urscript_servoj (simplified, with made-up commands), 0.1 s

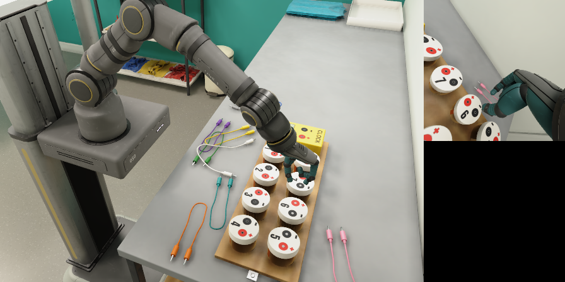R joints -6 38 -16 85 37 26 -43, 627 -17 166, 0 -5 -100, 98 18 -1, 13, tips 13 21 105, 13 57 105, 5 37 62. Torso joints 580. Base. Camera 653 -598 730, -30 71 -63, 92 38 -1
servoj([-0.1110, 0.6624, -0.2707, 1.4791, 0.6454, 0.4507, -0.7591])
rq_move(213)
set_thumb([0.013, 0.021, 0.105])
set_index([0.013, 0.057, 0.105])
set_middle([0.005, 0.037, 0.062])
set_torso([0.580])
set_base([0.000, 0.000, 0.0000])

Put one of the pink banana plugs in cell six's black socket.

servoj([-0.1919, 0.9388, -0.3519, 1.1827, 0.5497, 0.4074, -0.6782])
rq_move(214)
set_middle([0.005, 0.037, 0.061])
